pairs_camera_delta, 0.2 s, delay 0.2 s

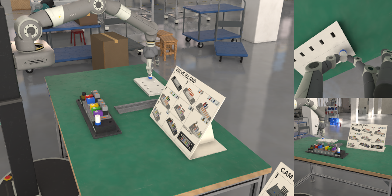R 22 -178 2126, -1 91 42, 20 -41 89, 18, tips 0 -20 175, 30 114 165, 0 21 178, -30 114 165. Base. Camera 809, 0 -91 -42

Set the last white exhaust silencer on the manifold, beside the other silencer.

position x=-10 y=-14 z=-47 grip=-15 thumb thumb_x=+0 thumb_y=+17 thumb_z=-6 index index_x=+0 index_y=-13 index_z=+9 middle middle_x=+0 middle_y=-28 middle_z=-12 ring ring_x=+0 ring_y=-13 ring_z=+8 | base forward=+0 left=+0 turn_left=+0.0
